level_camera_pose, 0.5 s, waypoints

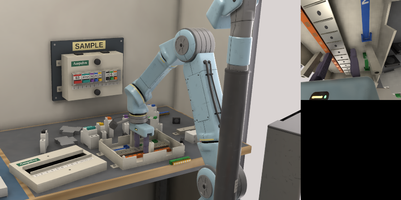R -23 597 1440, 2 100 -3, -53 4 84, 49. Base. Camera 621, 1 28 96, 100 -4 0
R494649610502600497447504584049 B500500500

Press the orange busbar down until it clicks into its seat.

R494648610500600500446500584065
